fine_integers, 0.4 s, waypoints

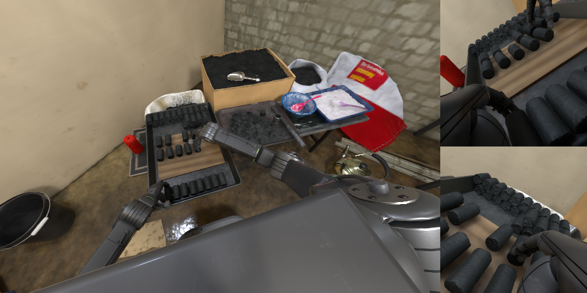R 567 -29 62, -1 26 -96, 100 5 0, 75, tips 13 -5 104, 20 84 105, 6 83 105, -8 34 56, -18 33 50. L 357 148 33, 0 -21 -98, -100 0 0, 58, tips 13 -4 105, 20 -75 106, 6 -75 105, -8 -36 47, -19 -35 43. Base. Camera 120 -20 682, 53 -16 -84, -29 -96 0
56747,-2913,6161,-20191,-21306,-2700,7514,1253,-458,10433,2026,8355,10530,569,8277,10527,-835,3368,5564,-1804,3297,4975,35707,14802,3318,21106,-21048,2245,5834,1289,-395,10496,2012,-7485,10595,564,-7493,10543,-818,-3550,4725,-1855,-3493,4259,0,0,0

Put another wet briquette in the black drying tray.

56667,-2954,5402,-20204,-21303,-2698,6454,1253,242,10433,2026,7655,10531,569,7577,10527,-837,3368,5567,-1775,3302,4926,35713,14812,3328,21107,-21050,2249,4392,1289,-695,10496,2012,-7385,10595,564,-7293,10543,-818,-3650,4725,-1821,-3499,4290,10,-20,-1
